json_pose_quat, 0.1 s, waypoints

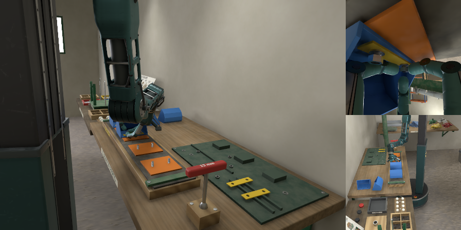R 93 392 905, -66 16 -73, -56 -76 34, 18, tips 0 -17 137, 16 9 137, -14 8 135. Base. Camera 107 -558 1242, 20 95 -26, 98 -19 4
{"arm": {"position": [0.093, 0.392, 0.905], "rotation": [0.053, 0.865, -0.343, -0.361], "gripper": 0.018, "thumb": [0.000, -0.017, 0.137], "index": [0.016, 0.009, 0.137], "middle": [-0.014, 0.008, 0.135]}, "base": [0.000, 0.000, 0.000]}

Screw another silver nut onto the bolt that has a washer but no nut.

{"arm": {"position": [0.093, 0.391, 0.906], "rotation": [0.054, 0.864, -0.346, -0.361], "gripper": 0.020, "middle": [-0.017, 0.009, 0.136]}}
